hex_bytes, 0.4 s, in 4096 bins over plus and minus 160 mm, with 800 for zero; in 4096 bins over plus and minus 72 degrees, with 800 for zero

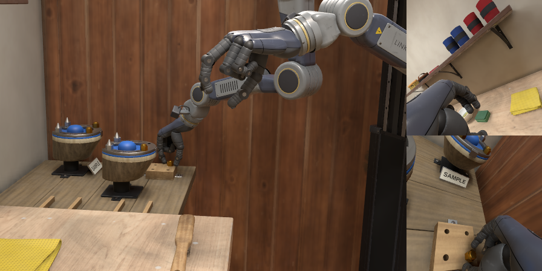R -88 461 1627, 0 100 0, -82 0 58, 16, tips 15 25 124, 15 69 125, 6 43 74, -10 40 66, -21 39 60. L 31 141 898, -48 87 -13, 82 50 29, 36, tips 15 -21 125, 24 -72 125, 6 -72 125, -10 -40 66, -21 -39 59. Base. Camera 501, 0 23 97, 100 -2 0

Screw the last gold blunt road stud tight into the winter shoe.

800800800800800800EDB8018368008037C2802800800800800800800800800800800800800800800800A11800800800800800800800800800800800800800800800800800800
